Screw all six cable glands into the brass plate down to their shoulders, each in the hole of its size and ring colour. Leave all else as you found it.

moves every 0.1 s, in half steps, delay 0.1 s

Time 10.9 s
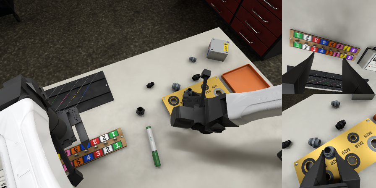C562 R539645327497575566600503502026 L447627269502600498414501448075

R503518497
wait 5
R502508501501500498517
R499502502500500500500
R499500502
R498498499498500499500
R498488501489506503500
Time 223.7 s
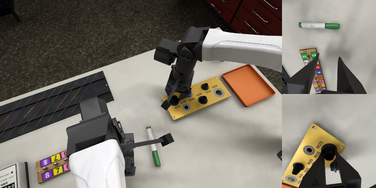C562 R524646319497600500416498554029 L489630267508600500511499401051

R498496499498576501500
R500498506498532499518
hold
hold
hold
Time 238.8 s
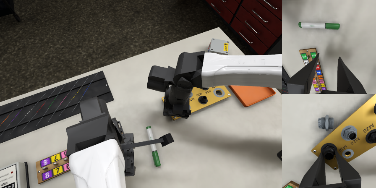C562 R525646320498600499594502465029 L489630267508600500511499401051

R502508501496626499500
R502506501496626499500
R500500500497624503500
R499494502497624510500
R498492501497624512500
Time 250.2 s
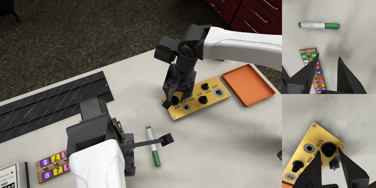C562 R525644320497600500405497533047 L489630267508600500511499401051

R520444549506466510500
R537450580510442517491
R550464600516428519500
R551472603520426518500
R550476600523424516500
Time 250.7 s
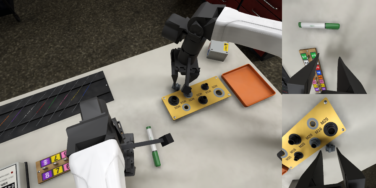C562 R533636336487599504401488492038 L489630267508600500511499401051

R550478600527424515500
R549482602529424514500
R549488602532426513500
R553500603535426507500
R551512596536432505500
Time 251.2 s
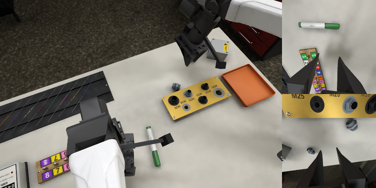C562 R545636360473596513428489432038 L489630267508600500511499401051

R538524568526450503500
R519528536514474504500
R508516515
R501500504503498503500
hold
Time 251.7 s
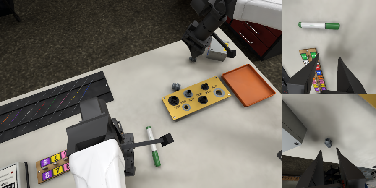C562 R551643372468593517451499413038 L489630267508600500511499401051

R499488502
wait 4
R498510499502498501500
R497530497500498500500
R499538498
R497538497
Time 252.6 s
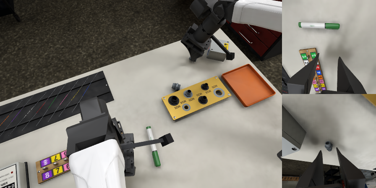C562 R551647372468593518451500413038 L489630267508600500511499401051

R499538496498500499500
R499530496
R499522496
hold
hold
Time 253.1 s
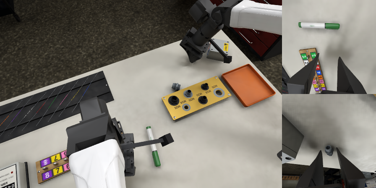C562 R551650372467593518451500413038 L489630267508600500511499401051

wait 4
R501508498
R501502498500500500462
R499500498500500500500
R500502500
hold
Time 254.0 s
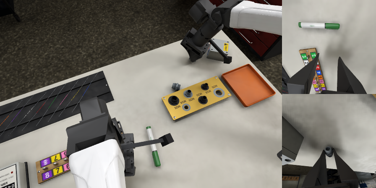C562 R551650372468593518451500413022 L489630267508600500511499401051

R498496499
R496482499
R494466498501500502500
R494450500
R496444499
R496448501
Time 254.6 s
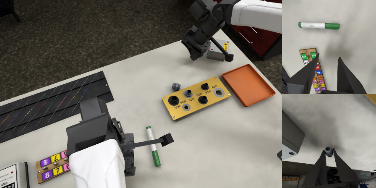C562 R551645371468593517451499413022 L489630267508600500511499401051

hold
hold
hold
R492490492501484498500
R492502483500466494500
R488508476500444494500
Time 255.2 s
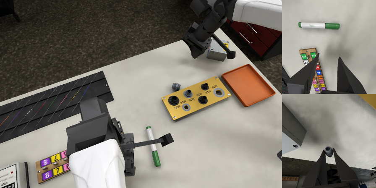C562 R551643370469594515456500410022 L489630267508600500511499401051

R487512470498430493500
R489516464496424493500
R490518460495420495500
R490520458494420498500
R489520458493420502500
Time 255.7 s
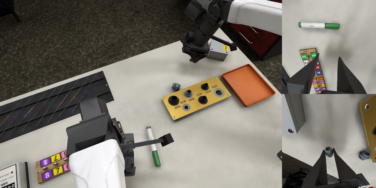C562 R549645363470595496515500401022 L489630267508600500511499401051

R489520458494420507500
R488522460494424509500
R490526466494440509500
R492528477496460507500
R498530485497478503500
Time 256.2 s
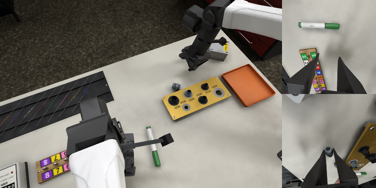C562 R546647356472593476567502426022 L489630267508600500511499401051

R501530490496490501500
R500524492
R498520493
R502510501500500500500
R503502503500502500517
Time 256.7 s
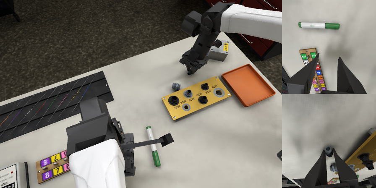C562 R546651355472592474572502430022 L489630267508600500511499401051

R502500501
R500500500500500500500
hold
hold
R501500502
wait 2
R504478501503512497500
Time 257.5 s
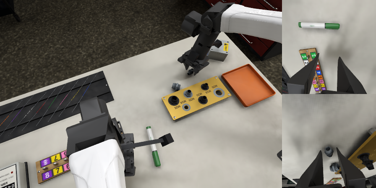C562 R547651355472592474572502430039 L489630267508600500511499401051

R508460502506528491500
R516452500507548483500
R520454495506560479500
R519458491504566478500
R518460488506570479500
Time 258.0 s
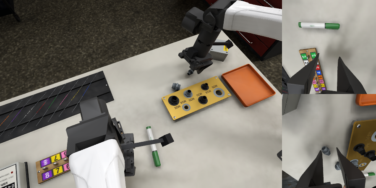C562 R551646354478596484544495410039 L489630267508600500511499401051

R516464488508572479500
R514468487510572480500
R512478487509570482500
R509486484510572480500
R504488485511572482500
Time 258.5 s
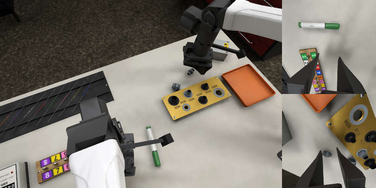C562 R556642349494600498478497403039 L489630267508600500511499401051

R499490487515572483500
R499498487516572486500
R497502489516572486500
R494502490520572489500
R493502494521572491500
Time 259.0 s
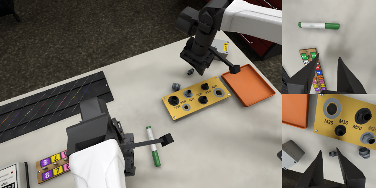C562 R555639347506599511430512429039 L489630267508600500511499401051

R490502497524572494500
R487502501526570495500
R484504504530570498500
R483506508531568500500
R484508514535568501500
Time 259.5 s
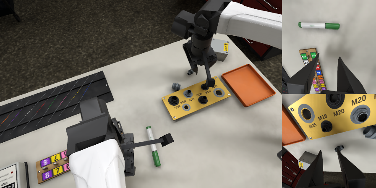C562 R552639347521594526403524492039 L489630267508600500511499401051

R485508517535566501500
R487508519536564504500
R486508523540564506500
R485512527541562509500
R486516529541558509500
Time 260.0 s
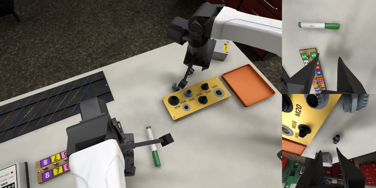C562 R549640352534585539414511550039 L489630267508600500511499401051

R491522525534544505500
R496524515523530500500
R498518508511516499500
hold
hold
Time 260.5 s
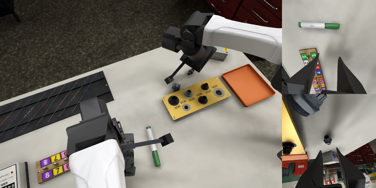C562 R548643355542580544429499570039 L489630267508600500511499401051

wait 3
R499510502502498499500
R499516502502498501500
R502534501501498498500
R503540497499498498500
R502536499499498498500
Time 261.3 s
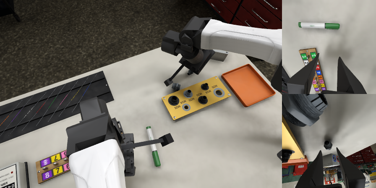C562 R548649356542579544428499570039 L489630267508600499511499401051

R501528498
R501520498
R505516497499498496500
R505514497
hold
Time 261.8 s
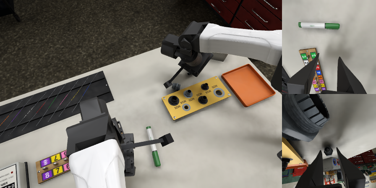C562 R548651356541579545428499569039 L489630267508600499511499401051

hold
R502510499
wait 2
R501504498500500500500
R500498500500502500461
R499496498
R497496497499500502500
hold
R496498499
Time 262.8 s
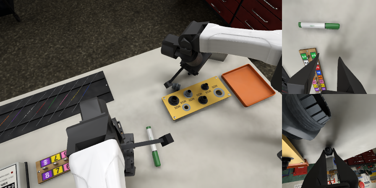C562 R548650356542579544429499570022 L489630267508600499511499401051

R497484497499498502500
R495468497
R496448499
R494438500
R496454501
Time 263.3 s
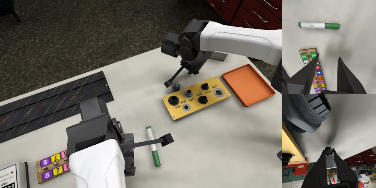C562 R548646355542579544428499570022 L489630267508600499511499401051

R496472499
hold
hold
R492476490500486500500
R491466479497470495500
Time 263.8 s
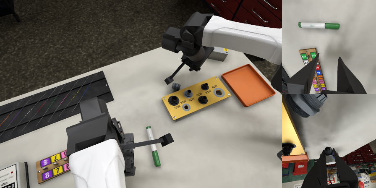C562 R548643355541580545426500568022 L489630267508600499511499401051

R491466464492452485500
R493472455486438476500
R494480453484430469500
R498484454484430467500
R501484459484430467500
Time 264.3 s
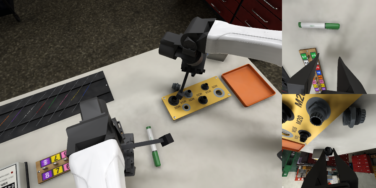C562 R546639345532579553406524523022 L489630267508600499511499401051

R502484461486430465500
R504484464488430466500
R505484466489430464500
R504484470489432462500
R503484474489432462500
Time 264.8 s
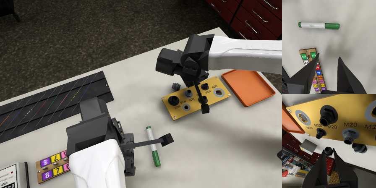C562 R547637336524577559422551465022 L489630267508600499511499401051

R500486475490432460500
R500486477492432461500
R497486479492430459500
R497484479494430459500
R494484482495432457500
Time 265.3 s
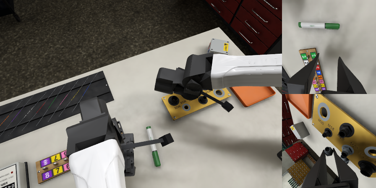C562 R547637330516576563469564430022 L489630267508600499511499401051

R493486481497434458500
R488488482497434456500
R486490482499434456500
R484490481499434456500
R483492479499434456500
